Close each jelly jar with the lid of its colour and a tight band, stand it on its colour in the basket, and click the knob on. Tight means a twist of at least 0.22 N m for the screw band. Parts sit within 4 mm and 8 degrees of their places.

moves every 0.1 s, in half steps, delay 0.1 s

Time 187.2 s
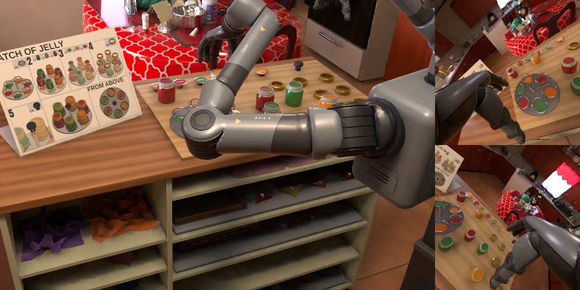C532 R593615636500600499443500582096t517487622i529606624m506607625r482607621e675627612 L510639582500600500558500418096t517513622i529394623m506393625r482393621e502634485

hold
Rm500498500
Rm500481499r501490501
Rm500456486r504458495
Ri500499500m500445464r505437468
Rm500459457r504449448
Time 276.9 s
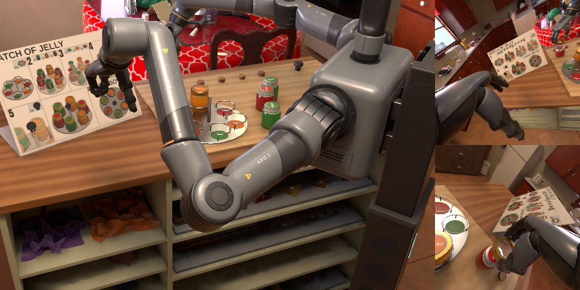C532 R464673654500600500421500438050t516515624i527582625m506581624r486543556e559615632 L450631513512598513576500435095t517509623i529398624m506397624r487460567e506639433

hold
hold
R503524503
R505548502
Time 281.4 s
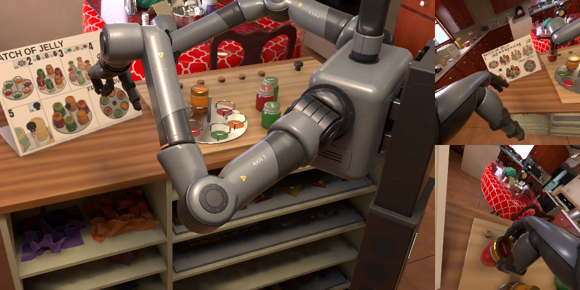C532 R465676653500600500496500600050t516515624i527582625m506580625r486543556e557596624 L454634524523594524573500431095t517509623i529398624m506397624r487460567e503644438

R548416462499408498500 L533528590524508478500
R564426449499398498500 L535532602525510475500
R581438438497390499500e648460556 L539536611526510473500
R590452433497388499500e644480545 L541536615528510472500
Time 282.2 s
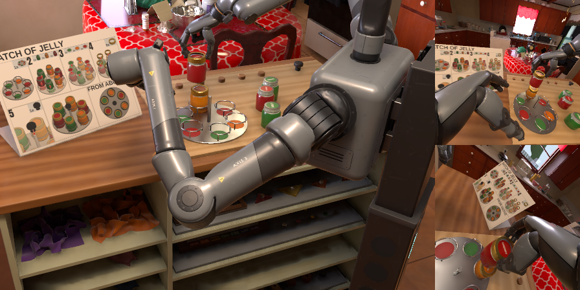C532 R496652629500600501400500502050t516515624i527582625m506580625r486543556e609585643 L470648569560566545560500420095t517509623i529398624m506397624r487460567e497662461

R542508469499414498500e517560528 L530532589518506476500
R528512483499412496500e488556524 L532532593518508476500
R512506493499410496500 L535534600520508473500
R501500497499406496500 L541540606521508470500
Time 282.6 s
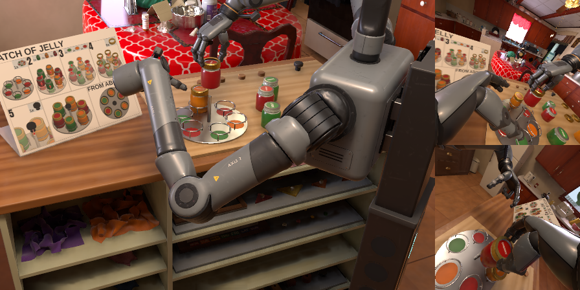C532 R504654623500600501415500447050t516515624i527582625m506580625r486543556e611594647 L477653586572549549556500417095t517509623i529398624m506397624r487460567e498668472

R497498497497402497500 L548540608520510469500
R497500497497400497500e408526495 L557538602517508472500
R499500498499400496500 L575534593511504483500
R499498498499400498500 L581528576504500494500
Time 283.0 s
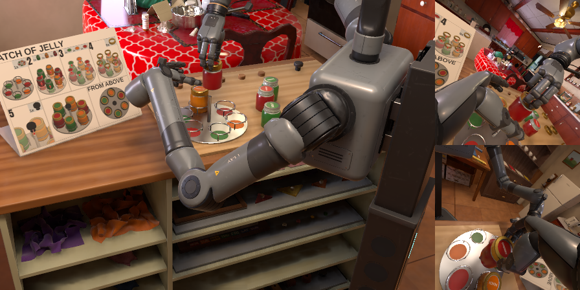C532 R504654623500600501473501404050t516515624i527582625m506580625r486543556e595600648 L488661610584524548549500413095t517509623i529398624m506397624r487460567e503675490

R500498496499400498500e409520471 L576522552
R500498494499400496500e414504461 L555514530502498499500
R500498494500400496500 L526506511
R499498496501400497500e437498460 L507502502500500500500
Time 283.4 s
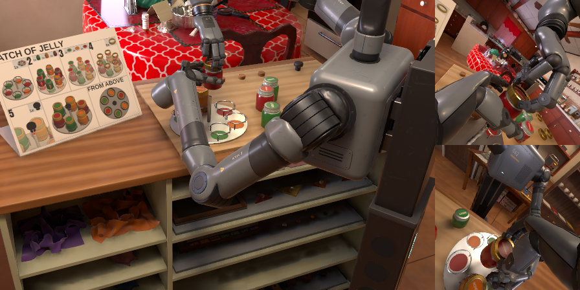C532 R504654623499600500554500416050t516515624i527582625m506580625r486543556e573604640 L504666623585520548549500413095t517509623i529398624m506397624r487460567e508679497

R499498496501400497500e448460449 L499500498
R499498498501400497500e458432441
R501496497501400497500e474438450
R503494497501416497500e488460470
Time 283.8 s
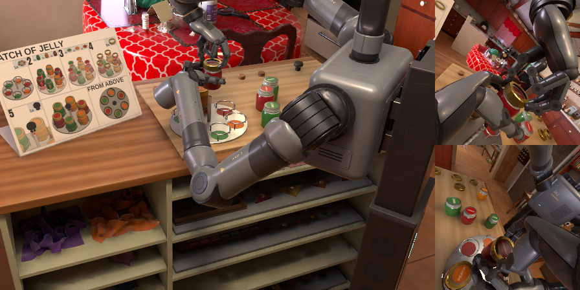C532 R504654623499600500597500476050t516515624i527582625m506580625r486543556e565593630 L504666623585521548549500413095t517509623i529398624m506397624r487460567e508679497

R502496499501456497500
R501500502502486499500
hold
hold
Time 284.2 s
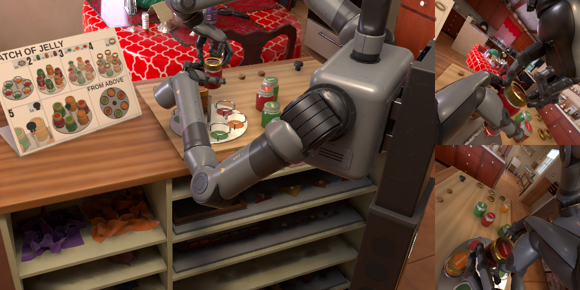C532 R504654623500600500600500506050t516515624i527582625m506580625r486543556e564591629 L504666623585521548549500413095t517509623i529398624m506397624r487460567e508679497

hold
R501496497500502500500 Lt500496500i500502500m500502500
L502500499500502500500t500490500i499508500m500508500
R500498500500502500500 Lt500486500i499513500m500513500
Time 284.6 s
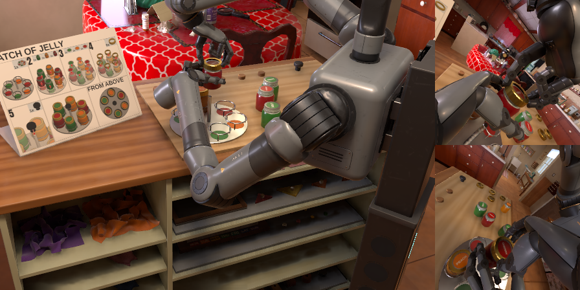C532 R504654623500600501600500505050t516515624i527582625m506580625r486543556e564591629 L504666623585521548549500413093t517508623i529399625m506398624r487460567e508679497

Lt500487500i499512500m500512500
Lt500486500i499512500m500512500
R502498499500506500500 Lt500486500i500502500m500512500
R501498502500542500500e499500498 Lt500497500i500501500m500501500
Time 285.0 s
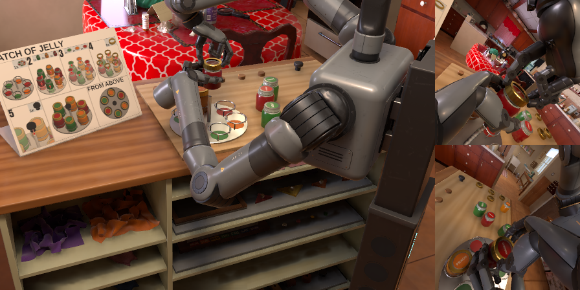C532 R504654623500600500600500504050t516515624i527582625m506581625r486543556e564591629 L504666623586521547548500412063t517492623i527412625m506412624r487460567e508679498

R501498504501580502500 Lt500491499i500505500m500503499r500500498
R501498504501598502500e517502515 L500498500t502481498i499512500m500509498r500500497
R501500504498602501500t505529493m500487496 Lt502475496i499515500m500513498
R501498504498602501500e541492527 Lr500500497
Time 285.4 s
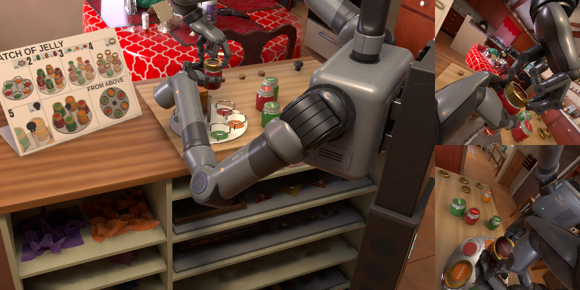C532 R504654623500600501586500448050t515515624i527582625m506581625r486543556e567592631 L504666623586521547548500412056t516486623i527414625m506414624r487460564e508679498

R503500503501602502500e560500543 Lt503473494i499517498m500517497r500500497
R503500501501602502500e579522559
R503500503498602501500e590534561 Lr500500497
R504498505498602501500
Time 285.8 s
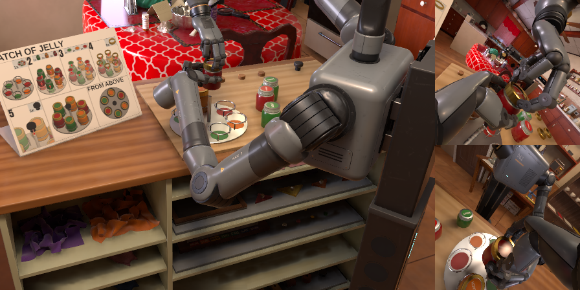C532 R504654623501600501527501404050t516515624i527582625m506581624r486543556e582595642 L504666623586521547548500412054t516486623i527415625m506414624r487460561e508679498

R505498502499602503500
R504498500499602503500 L499498496m500516497r500499498
R504496499499602503500e591472503
R504496500501598502500
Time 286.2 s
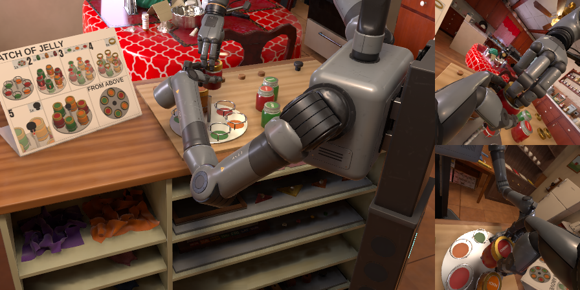C532 R505654623501600500461500408050t516515624i527582625m506581624r486543556e597594646 L504666623586521547548500412054t516486623i527416625m506415624r487459559e508679498

R504498500501592502500 Lt505472494r500499498
R502498499501584502500e553472488
R501498497501576502500
R502498495501572502500
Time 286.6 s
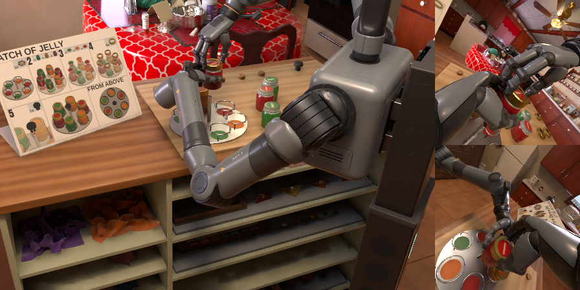C532 R505654624501600500408501461050t517516624i527583625m506581624r486543556e613586644 L504666623586521547548500412054t517486623i527415625m506415624r487458556e508679498

R502498495499572503500
R502498495499574503500
R500498496500580500500
R500498496500588500500
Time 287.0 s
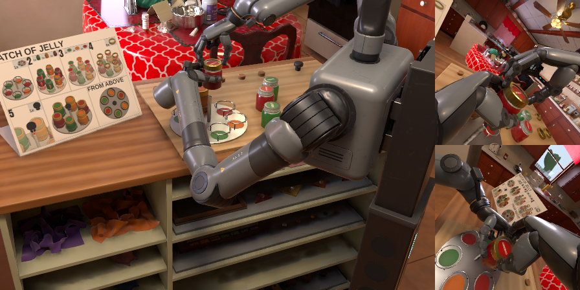C532 R505654623500600499401500516050t517516624i527583625m506581624r486543556e614584643 L504666623586521547548500412054t517486623i527416625m506415624r486458556e508679498

R498498494501596502500e444470483
R498498494501600502500
R498496494500602500500
R497496497502602499500e405464455
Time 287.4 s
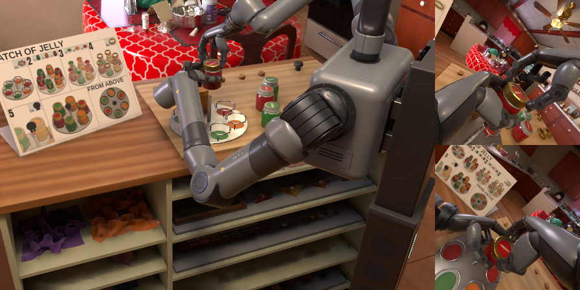C532 R505654623500600499437501577050t517515624i527583625m506581624r486543556e599578638 L504666623586521547548500412054t518486623i527416625m506415624r486458556e508679498

R497498497502600499500
R497498499502602499500e409482448 Lt501472494m500514497r500499500
R497498499502598499500
R497496499502586499500
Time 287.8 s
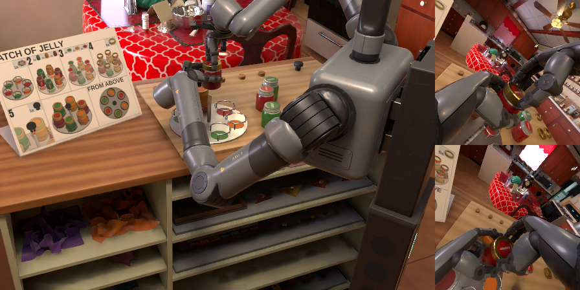C532 R505655623500600499498501600050t517515623i527582625m506581624r486543556e585574630 L504666623586521547548500412054t518486623i527416625m506415624r486458556e508679498

R500498500500572500500e450504470
R501498502501560502500
R500496500502544499500
R500496500502522499500
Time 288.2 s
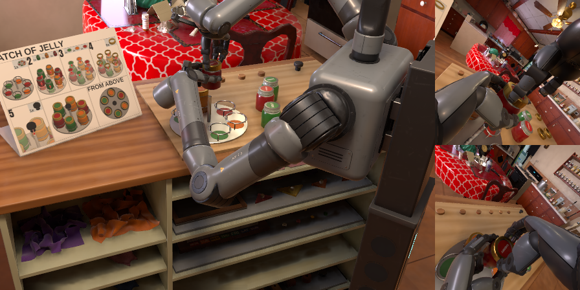C532 R504655622500600500555500584050t516515623i527582625m506581624r486543556e572575623 L504666623586521547548500412054t517486623i527416625m506415624r486457556e508679498

hold
R501496502500502500500
hold
hold
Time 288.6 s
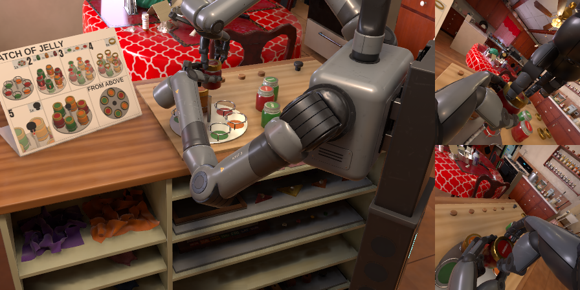C532 R504655622500600500560500580050t516515623i527582625m506581624r486543556e571575623 L504666623586521547548500412054t517486623i527415625m506415624r486457556e508679498

R500498500 Lt501483498i499510500m500509499
L499500498500502500500t500497500i500502500m500502500
Lt500501500i500499500m500499500
R500496500500494500500 Lt500501500i500499500m500499500
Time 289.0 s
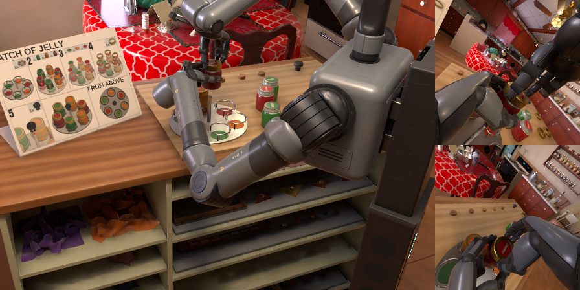C532 R504655622500600500560500580050t517515623i527582625m506581624r486543556e571575623 L504666623586521546547499412057t518487623i527414625m506414625r486457556e508679498

R501496502500460500500 Lt500501500i500498500m500498500
R502496499500424500500 Lt500502500i500498500m500498500
R506496498500406500500e567488534 Lt500510500i501494500m500493500r500501503
R506498500500404500500 L504498500t499515500i501490500m500487500r500502506
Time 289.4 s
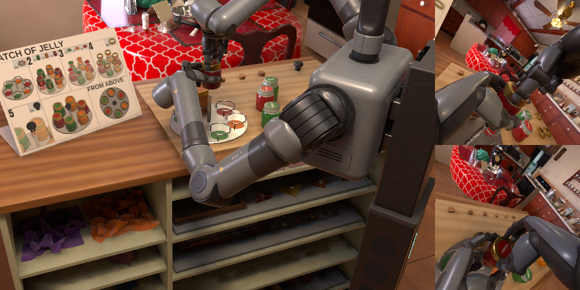C532 R504655623500600500525500597050t517515623i527582625m506580624r486543556e576574626 L504666623586521546547500412061t518489623i527412625m506411625r486457556e508679498

R504498500500404500500 Lt499514500i501490500r500503507
R502498499500404500500e586514544 Li500495500m500495500r500502506
R502500499500404500500 Li500501500m500502500r500501504
R504498500500404500500 Li500502500r500500503
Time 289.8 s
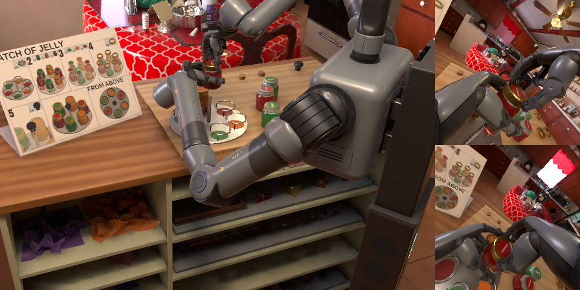C532 R505654623501600500454500589050t517515623i527582625m506580624r486543556e593575635 L504666623586521546547500412088t516504624i528401625m506400625r487460564e508679498

R505498502498406501500e583534532 Lt500499500
R501498504499412503500
R501498502499444503500
hold
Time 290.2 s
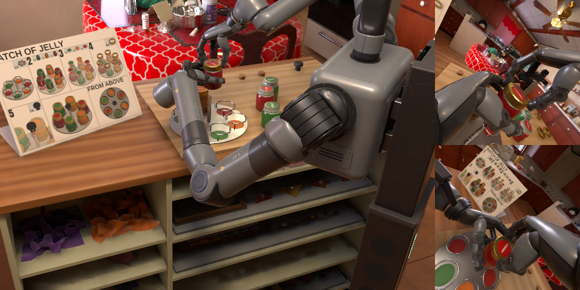C532 R505655623500600500408500539050t517515623i527582625m506580624r486543556e612583642 L504666623586521546547500412085t517504624i528403625m506402625r487460566e508679498

hold
Rt502529494i499484498m499488498
hold
hold
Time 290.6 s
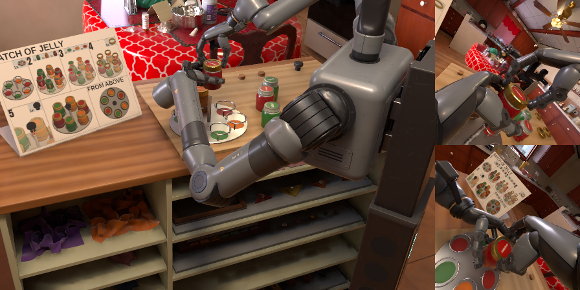C532 R505655623500600500408500538050t517515624i527582625m506581624r486543556e612583643 L504666623586521546547500412085t517504624i528403625m506402625r487460566e508679498

hold
hold
L499500498500502500500t500498500i500502500m500501500
R499498498500502500500 Lt500493500i499507500m500507500
Lt500488500i499512500m500512500
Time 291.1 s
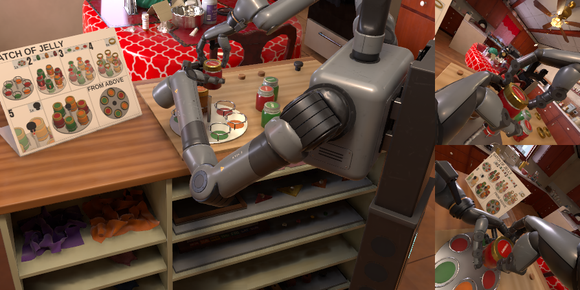C532 R505655623500600499408500538050t516515624i527582625m506581625r486543556e612583642 L504666623587521545547500411082t517502624i528404625m506403625r487460566e508679498

Lt500488500i499512500m500512500
Lt500489500i499512500m500512500
R502496499500504500500 Lt500489500i499510500m500512500
R500496500500524500500 Lt500497500i500501500m500502499
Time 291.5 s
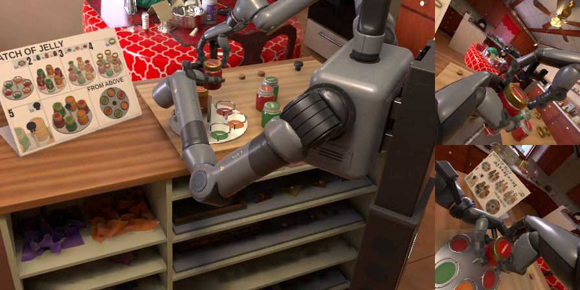C532 R505655623500600499408500539050t516515624i527582625m506581625r486543556e612583642 L504666623587521545546500411057t517490624i527418625m506416625r487460566e508679498

R499498498500544500500 Lt501485498i500505499m500505498r500499498
R499498498502552499500e460478486 Lt502474496i499511499m500510497r500500497
R499498498503552501500 Lt502473495i499513498m500513497r500500497
R499498498501534502500 Lt502471495i499517498m500517497r500500497
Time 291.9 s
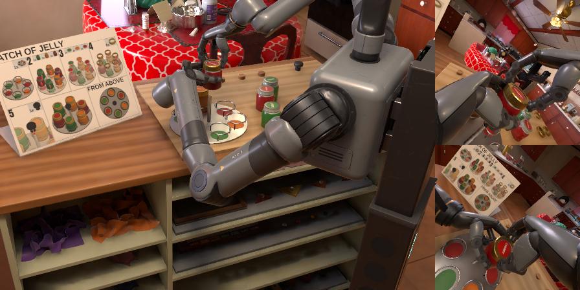C532 R505655623500600500425500566050t516515624i527582625m506581625r486543556e604580640 L504666623587521545546500411054t517488623i527418625m506416624r487460564e508679498

Lr500500497
Lr500500497
Lt502471494r500500497
R500496500502506499500t505529493i499484497m499487497
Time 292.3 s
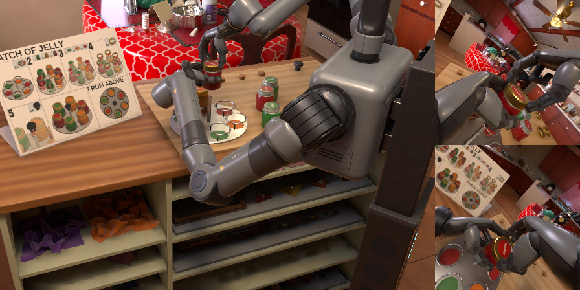C532 R505655623499600500432500573050t516515624i527582625m506581625r486543556e603579640 L504666623587521545546499411054t516488624i527418625m506417625r487460561e508679498

R499498498500534500500e467482483 Lr500499497
R497498499500560500500
R497496499500546500500
Lt503471494r500499499
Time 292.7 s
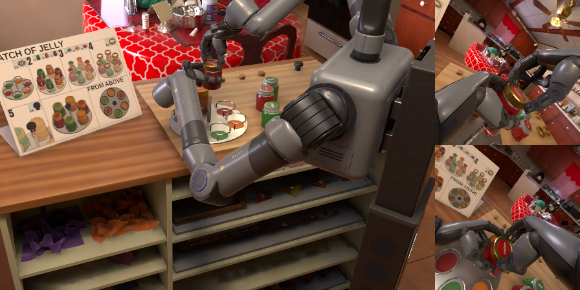C532 R505655622500600500455500589050t517515624i527582624m506580625r486543556e595576636 L504666623587521545546500411054t516488623i527418625m506417625r487459557e508678498

L504500500
hold
R502498499502506499500
R497498499502534499500
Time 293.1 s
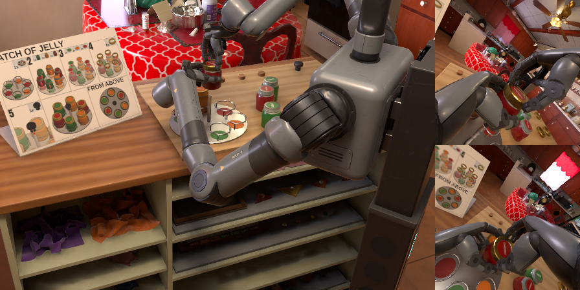C532 R505655623500600499459500591050t517515624i527582624m506580625r486543556e594576635 L504666623587521545546500411054t516487623i527418625m506417625r486458557e508679498

R495498498501560502500e447486469
R497498497501546502500 L499500498
hold
hold
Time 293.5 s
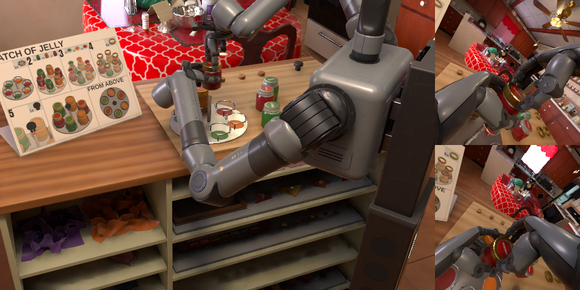C532 R505655622500600500487500599050t517514624i527582624m506580625r486543556e587574631 L503666623587521545546499411054t516487623i527418625m506417625r486458557e508679498

R503496503
R501496502500506500500
R498498501500536500500
R496498500500562500500
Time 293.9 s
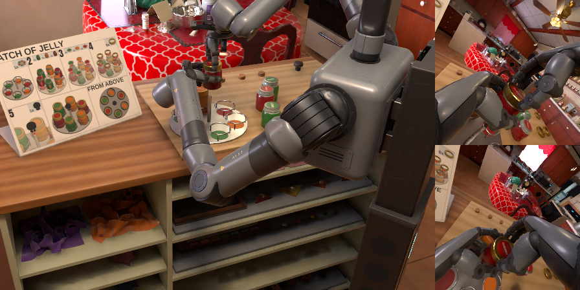C532 R505655623500600500493500600050t517514624i527582624m506580625r486543556e584574630 L504666623587521545546500411054t516487623i527418625m506417625r486458557e508679499

R497498499500546500500
hold
hold
R503496501
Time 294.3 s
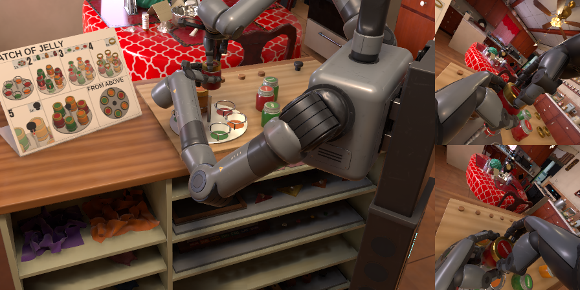C532 R505655622500600500519500598050t516514624i527582624m506580624r486543556e580574628 L504666623587521545546499411054t517487623i527418625m506417625r486458557e508679499

R498496501503506501500
R496498500503534501500e474498482
R496498501500558500500
R498498501500544500500
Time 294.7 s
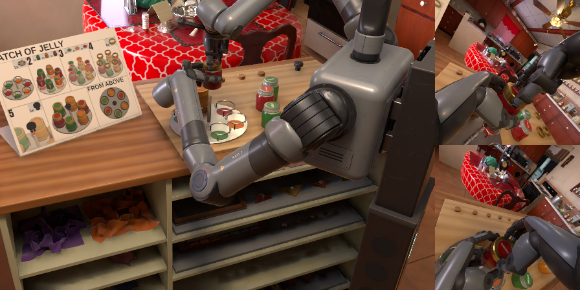C532 R505655622500600500535500594050t516514624i527582624m506580624r486543556e575574625 L504666623587521545546499411054t517487623i527418625m506417625r486458557e508678499

R500498500500518500500t504530493i500485498m499489498
hold
hold
L501500497501502502500t502478497i499513499m500513498
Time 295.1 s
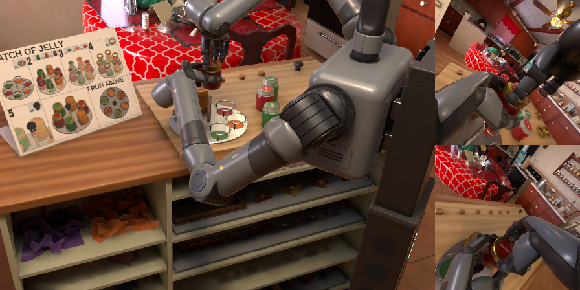C532 R505655622500600500548500588050t516515624i527582624m506580625r486543556e573575624 L504666623587521545546499411054t517487623i527418625m506417625r486458557e508678499

R498498501 L499500498t500493500i500504500m500504500
Lt500501500i500499500m500499500
R501498502501494502500 Lt500501500i500499500m500499500
R501498502501462502500 Lt500502500i500499500m500499500
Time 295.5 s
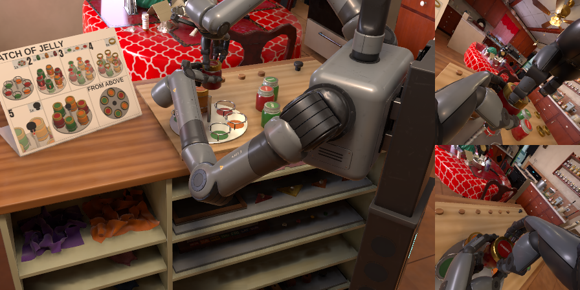C532 R504655622500600500548500588050t516515624i527582624m506580625r486543556e573575624 L504666623587521544545500411056t517488624i527416625m506415625r486458557e507678499

R503498501500428500500e550490523 Lt500502500i500499500m500499500
R504496500502412499500 Lt500507500i500496500m500495500r500501502
R504496499500410500500 Lt500511500i501490500m500489499r500501505
R502498499500410500500e577510543 Lt500513500i501485500m500484499r500502506
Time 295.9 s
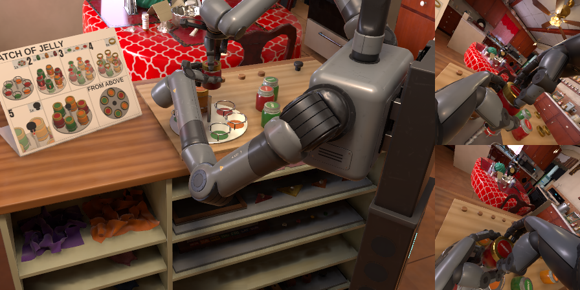C532 R505655623500600500496500600050t517515624i527582624m506580625r486543556e587574632 L504666623587521544545500411066t517493624i527412625m506411625r487458558e507678499

R502500499500410500500 Li501491500m500491500
R504498499500410500500 Li500499500m500499500r500501506
R504498500500412500500e584532534 Lr500499505
R503498503499412503500 Lm500503500r500500505
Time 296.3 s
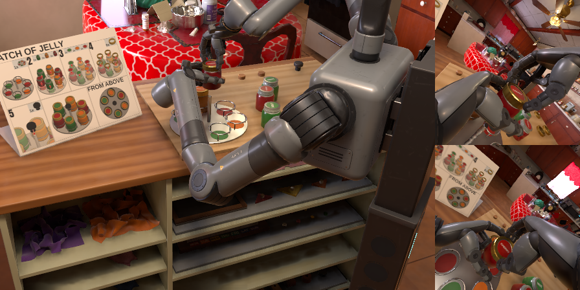C532 R505655623501600500434500575050t517515624i527582624m506580625r486543556e604580640 L504666623587521544546500411087t517504624i528402625m506401625r487460565e507678499

R501498502499416503500 Lr500500501
R501498502498448501500e536514510
R499498503498482501500
hold
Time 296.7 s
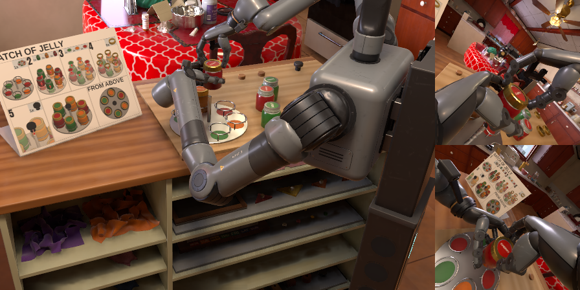C532 R505655623500600500406500535050t517515624i527582624m506580625r486543556e612583643 L504666623587521544545500411086t517504624i528403625m506402625r487460567e508678499

R499498498
hold
hold
R502498499500502500500 L502500499500502500500t500494500i500504500m500505500
